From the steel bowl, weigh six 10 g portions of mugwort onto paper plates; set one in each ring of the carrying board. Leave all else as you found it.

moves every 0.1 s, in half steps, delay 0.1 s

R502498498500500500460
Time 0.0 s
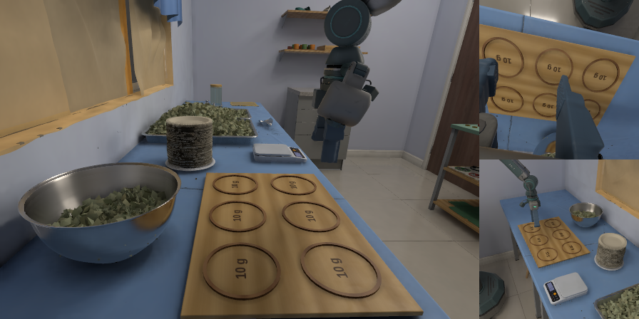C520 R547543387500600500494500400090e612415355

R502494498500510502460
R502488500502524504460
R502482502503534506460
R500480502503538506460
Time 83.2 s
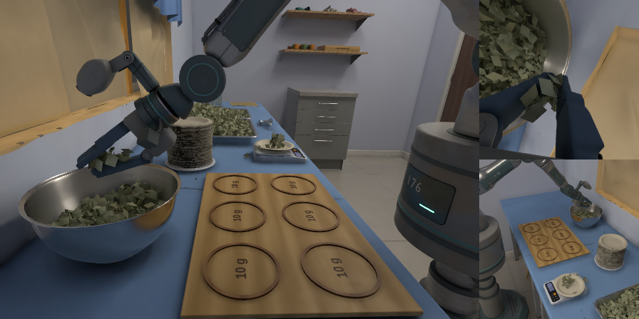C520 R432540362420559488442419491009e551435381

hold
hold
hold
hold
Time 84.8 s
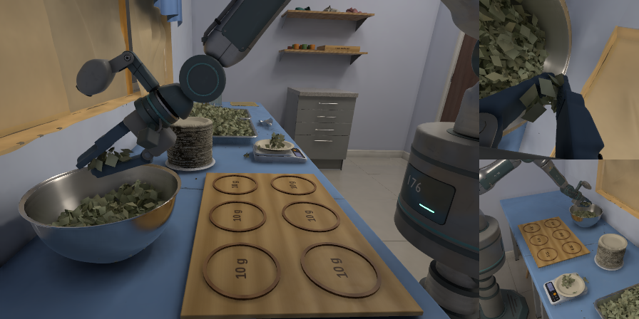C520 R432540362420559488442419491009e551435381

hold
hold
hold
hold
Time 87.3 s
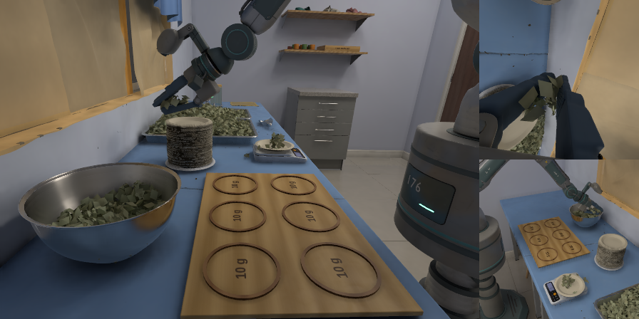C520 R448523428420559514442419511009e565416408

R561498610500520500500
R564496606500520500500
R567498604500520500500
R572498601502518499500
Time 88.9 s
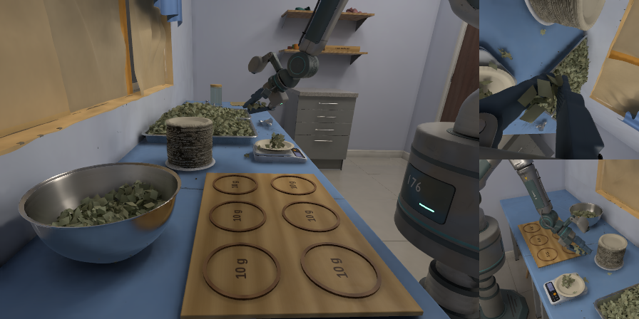C520 R508535502437559551455419537009e584414440

R586570549500516500500
R584572542501516499500
R568572532501514499500
R547570520500510497500
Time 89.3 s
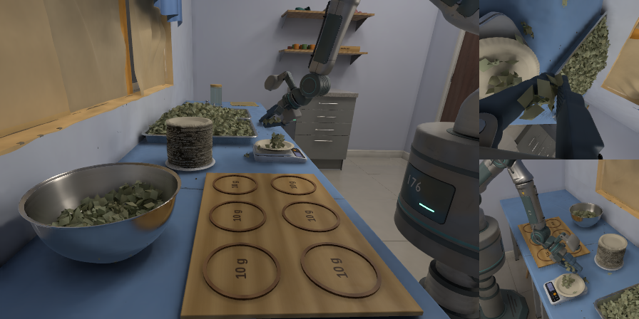C520 R524550512443559558459419542009e584422452

R526548507488506489500
R514522496478502480513
R504494495471500475500
R501486498470500474529
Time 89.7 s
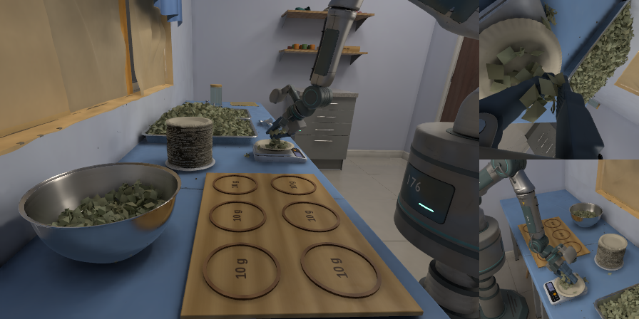C520 R530560515450566556456425550009e584428457

R495484506469500472500
R491486511468500472526
R485490517470500474500
R484496518472500475520
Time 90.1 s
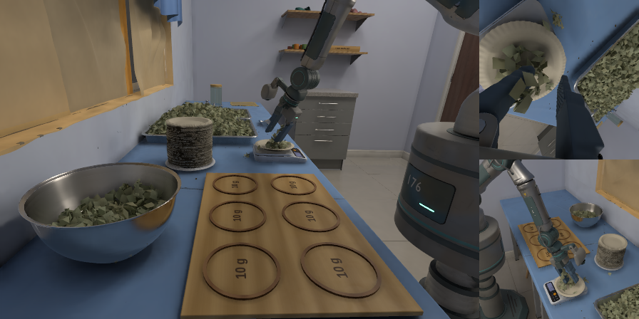C520 R529558516464585540444447563052e586423454

R489500512482500484500
R497500503492500493500
hold
hold
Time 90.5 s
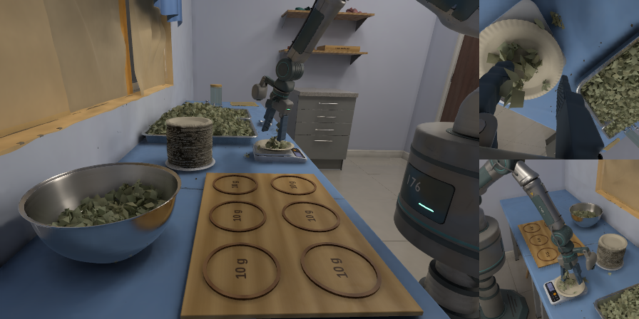C520 R527559519475593528438463569072e584426456

hold
hold
hold
R503496497
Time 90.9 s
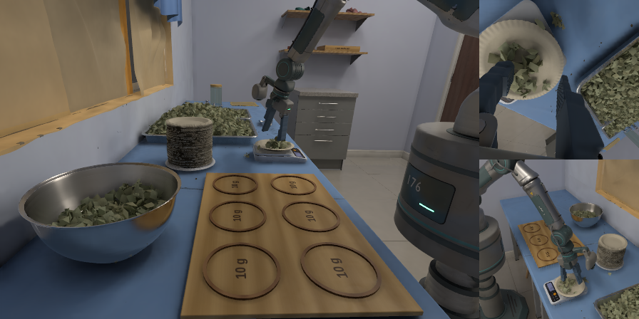C520 R527559519475593528438462569072e584426456

R502496494
hold
hold
hold
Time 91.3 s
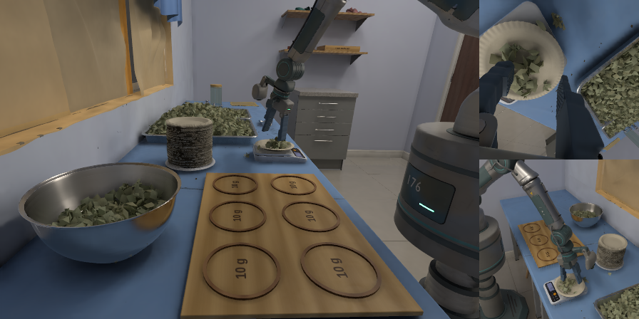C520 R527559518475593528438462569072e584425455

hold
R504488469498496499500
R506482436498492499500
R509480412499490499500
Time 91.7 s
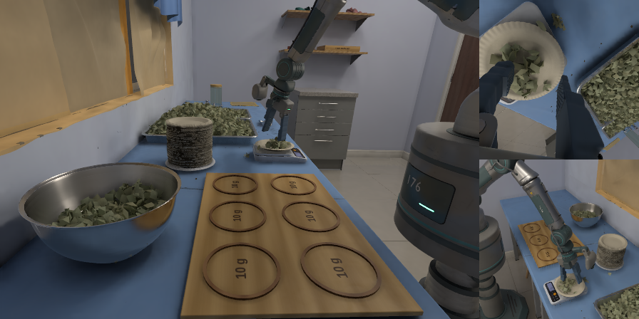C520 R527558517475593527438463569072e584425455

R512490408497490497500
R514496408497490497500
R515498414497490497500
R511496442
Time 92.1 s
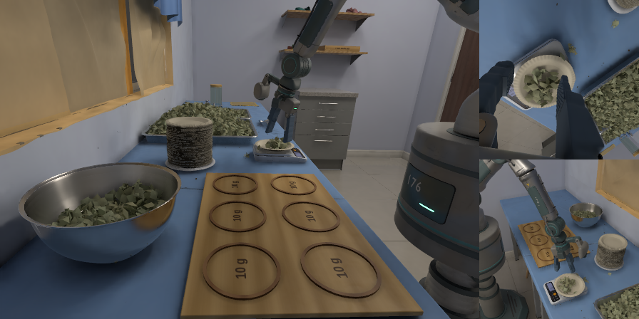C520 R529556499475594525432465565072e585417447

hold
hold
hold
hold
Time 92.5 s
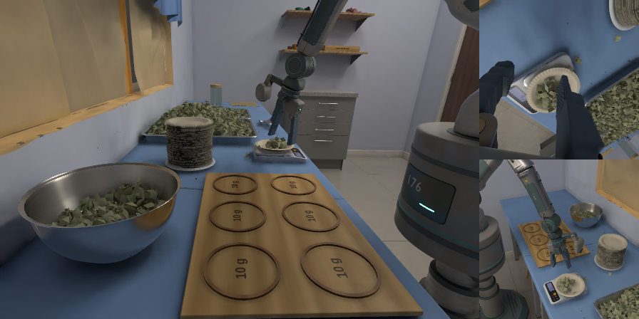C520 R530556492475594523431465563072e585415444

R464490476500490500497
R423484454500482500494
R399480437500478500500
R403482435500480500500
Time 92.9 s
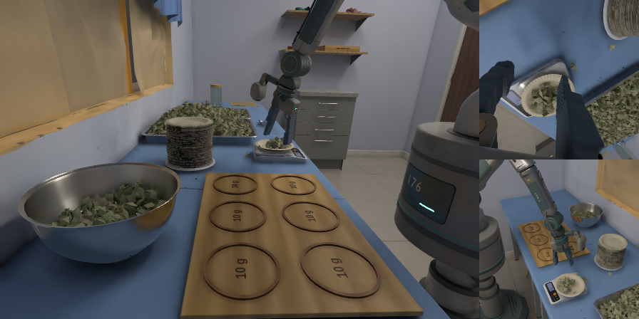C520 R523555488473594522427466559072e582415441

R409480433498480501500
R410482429498480501500
R413482426499480503494
R414482421499480503491
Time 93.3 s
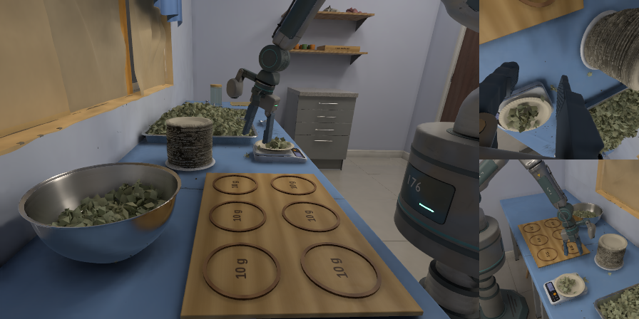C520 R504552475471594518419466549066e575417433

R420480419498480501500
R422480416498480501497
R425482414501482502500
R428482409501482502500
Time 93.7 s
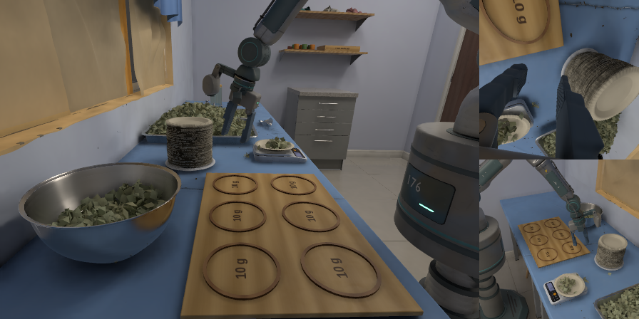C520 R487549459469594513413466537054e568419425

R430482407499482503500
R433482405498482501495
R439482404498482501500
R441482401500480500497
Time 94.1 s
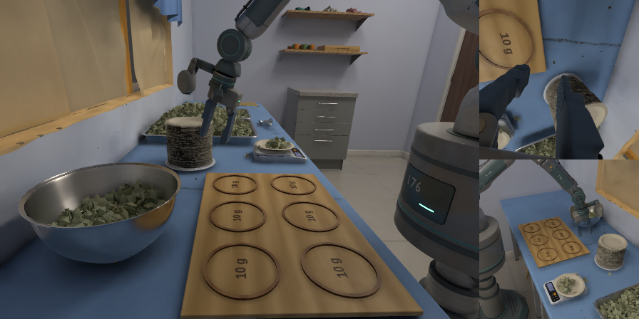C520 R473546441468594510410466526049e563421416

R444482399501482502500
R448482397500482502500
R451484395498482502500
R454484394498482500495
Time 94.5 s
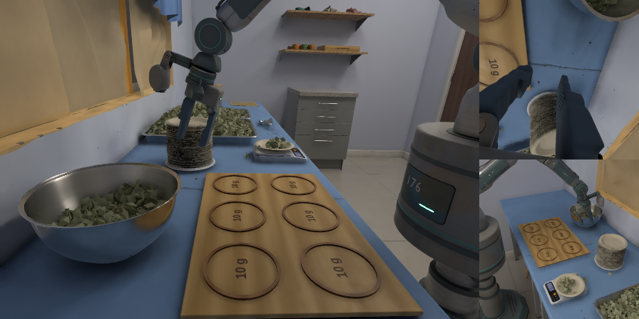C520 R461543421467594506407466515046e558424407

R457484393498482500500
R461482391500482502500
R466484390500482502500
R467484389498484502494
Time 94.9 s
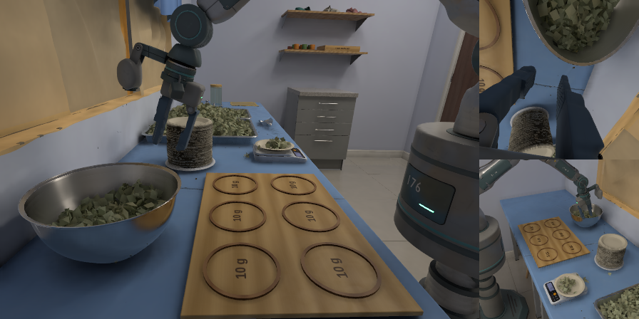C520 R453540400466594502406466503041e555428397

R473486388498484500500
R476492388498484500500
R479502389500484502500
R483514397500484502500
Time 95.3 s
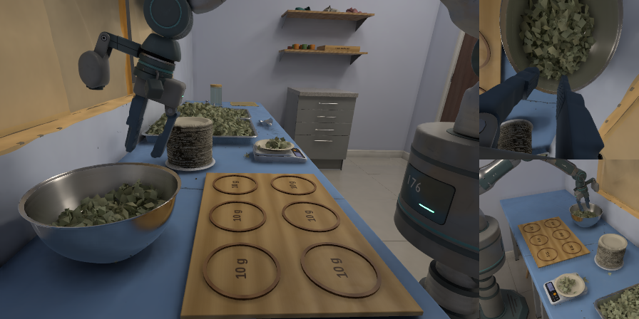C520 R447538378467594498406466493035e552432387

R491512433
hold
hold
hold
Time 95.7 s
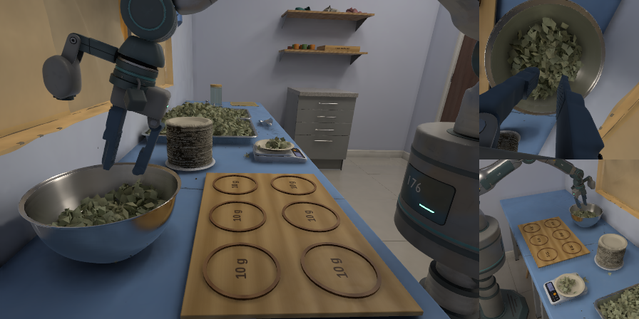C520 R444540363466594496407466486035e550437380

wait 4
R502496502
hold
hold
hold
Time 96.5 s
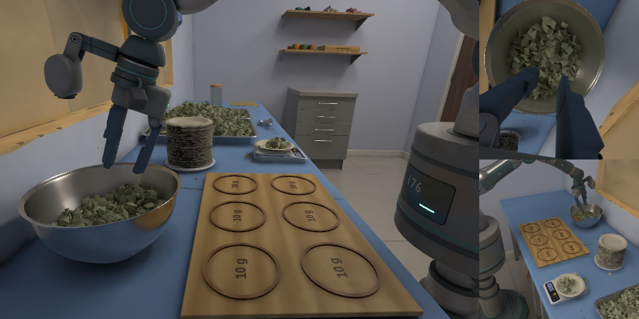C520 R444540364466594495407466486035e550437381

R482534499499500508500
R462570499498500516500
R456596498497500520500
R462588497497500518500
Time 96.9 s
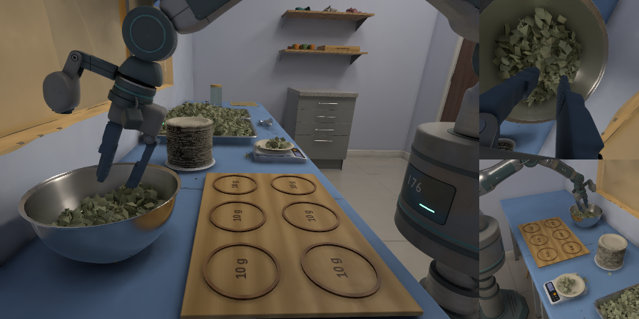C520 R439549363460592494409460486035e548442380

R478580499498500514500
R490574501
R498572502
R502566500500500502484
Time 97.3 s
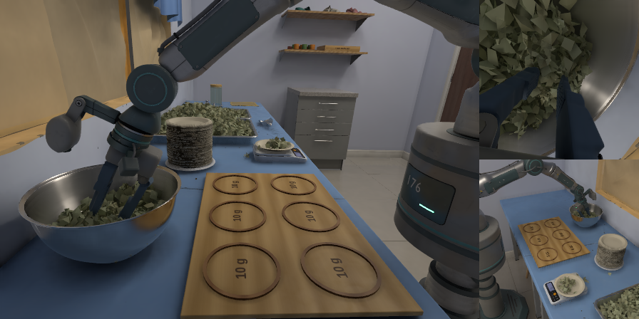C520 R434565363454589493412454487035e543454380

R506546501
R512524502500500502472
R512506502
R512500502
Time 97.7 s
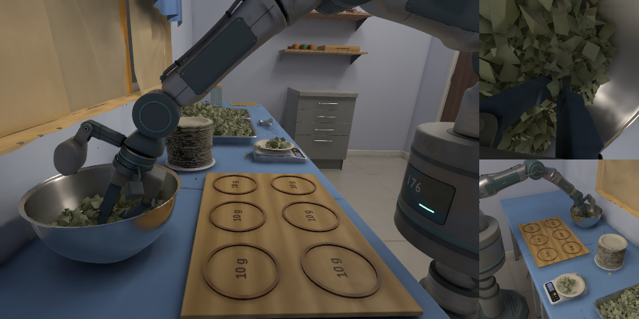C520 R435574363453588493413453487005e541460380

hold
hold
hold
R502492500
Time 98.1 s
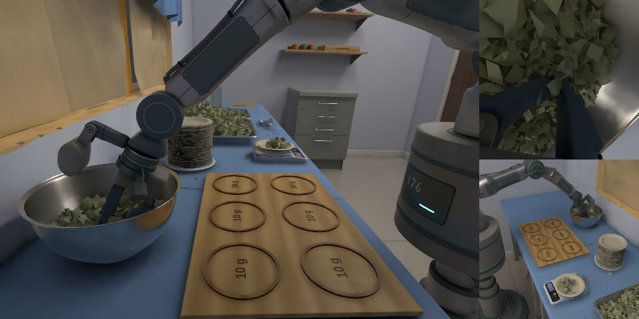C520 R436574363453588493413453487004e542459380

R504464501
R502432500
R498414500499500510500
R496418499497500518500
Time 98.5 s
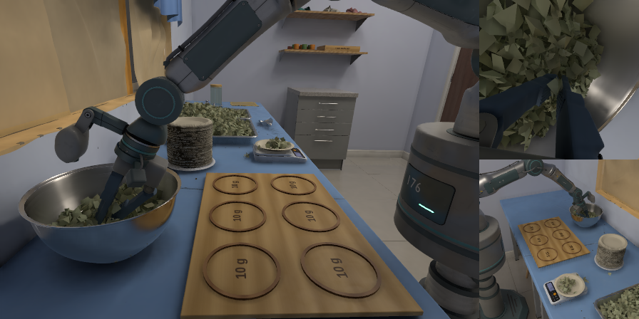C520 R436566363453588493413452487004e543454380

R492428499496500528500
R490434499496500532500
R490440499495500534500
R490440497495500536500
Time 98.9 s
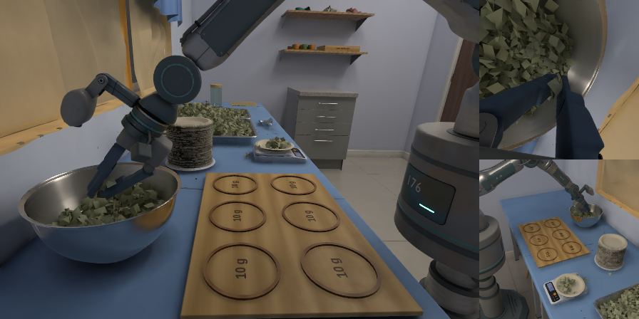C520 R435552363437577491424436489004e548442380

R490440497495500536500
R492442497495500532500
R494460499497500522500
hold
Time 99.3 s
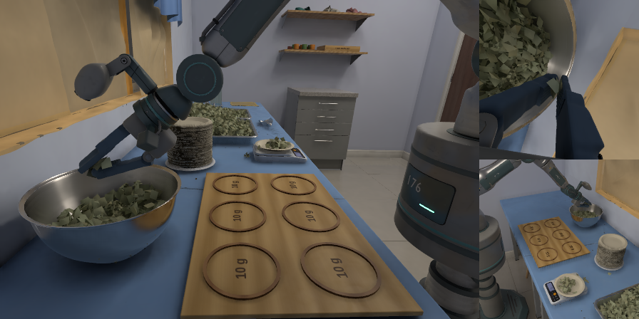C520 R432541362421560488440420491004e551436381

hold
hold
hold
hold
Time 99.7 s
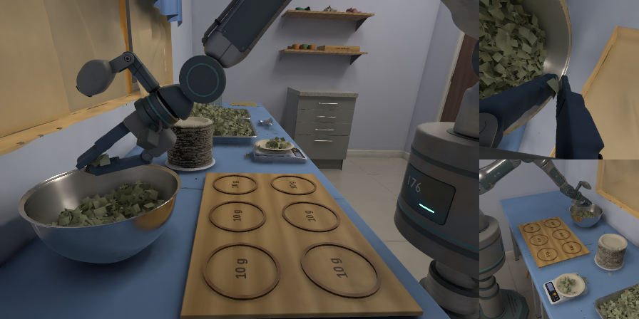C520 R432540362420559488442419491004e551435381

hold
hold
hold
hold
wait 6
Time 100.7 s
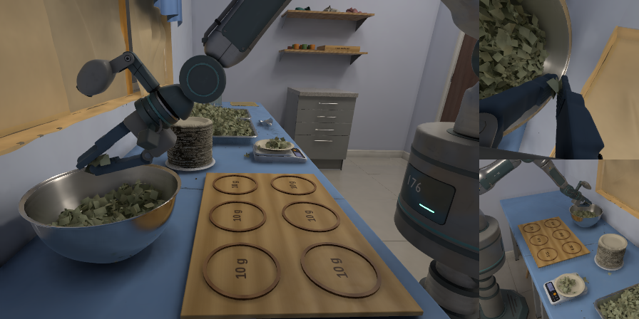C520 R432540362420559488442419491004e551435381

hold
hold
hold
hold
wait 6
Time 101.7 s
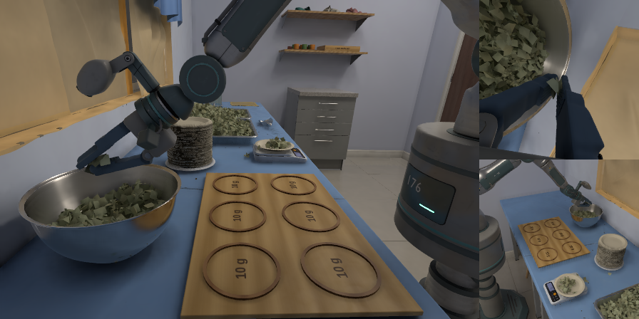C520 R432540362420559488442419491004e551435381

hold
hold
hold
hold
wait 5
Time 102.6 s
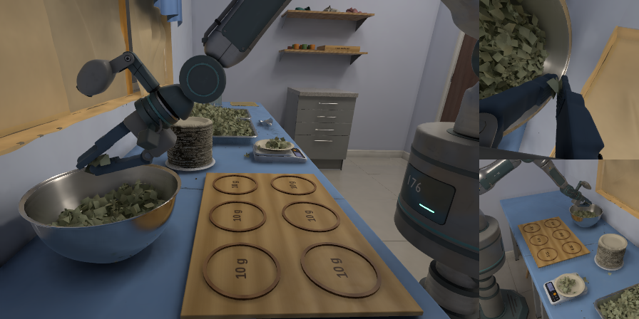C520 R432540362420559488442419491004e551435381

hold
hold
hold
hold
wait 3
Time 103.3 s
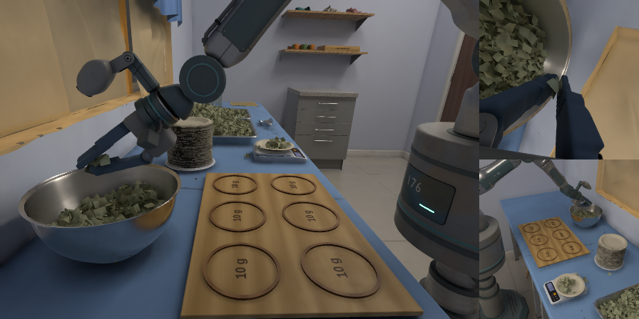C520 R432540362420559488442419491004e551435381

hold
hold
hold
hold
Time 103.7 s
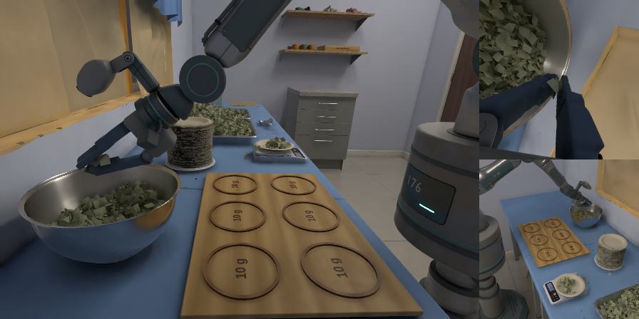C520 R432540362420559488442419491004e551435381

hold
hold
hold
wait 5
R504492515500502500500
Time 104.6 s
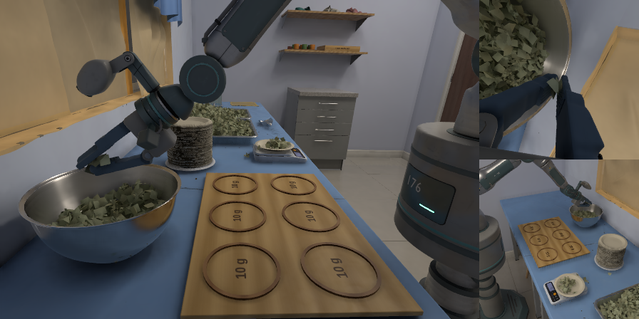C520 R432540362420559488442419491004e551435381

R506486531500504500500
R508478556500508500500
R511472574500510500500
R515464594500512500500
